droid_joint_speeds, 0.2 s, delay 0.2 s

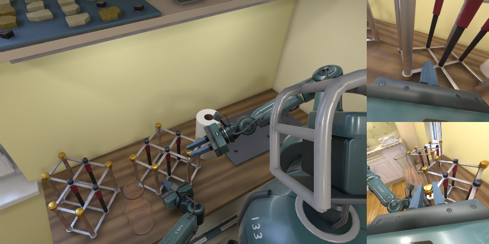R joints -29 98 0 134 -65 -5 -39, 409 -202 211, 64 67 -36, 72 -69 0, 23. L joints 54 1 -107 78 -26 -62 -75, 494 -144 26, 88 -39 -29, -40 -92 1, 0. Torso joints 326. Base. Camera 123 308 906, 38 -62 -69, -85 -52 -1

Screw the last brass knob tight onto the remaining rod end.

[-0.32, -0.01, 0.26, -0.03, -0.09, -0.03, 0.04, 0.85, 0.00, 0.00, 0.00, 0.00, 0.00, 0.00, 0.00, 1.00, 0.000, 0.000, 0.000, 0.00]
